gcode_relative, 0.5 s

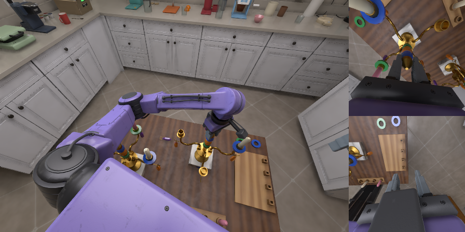R 521 -361 406, 0 0 -100, 39 -92 0, 41. L 425 22 304, 0 0 -100, -84 54 0, 27. Base. Head 29 54. Camera 115 34 811, 51 28 -81, 48 -88 0

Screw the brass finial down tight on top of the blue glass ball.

T2 G91 G1 X0.0 Y0.0 Z0.0 A0.1 B0.1 C16.4 S38.0
